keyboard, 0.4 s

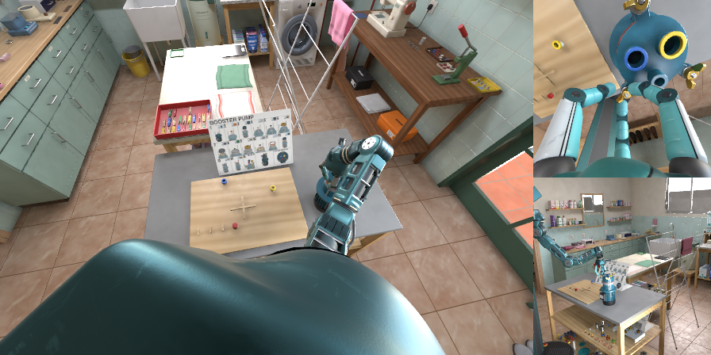R 245 654 409, 0 100 0, 72 0 -69, 23, tips 0 -20 152, 17 10 152, -18 10 153. Base. Head 34 57. Camera 934, 0 84 54, 100 0 0

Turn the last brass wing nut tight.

> d2 w1 e16 x1 index 2 1 2 middle 2 -2 -2
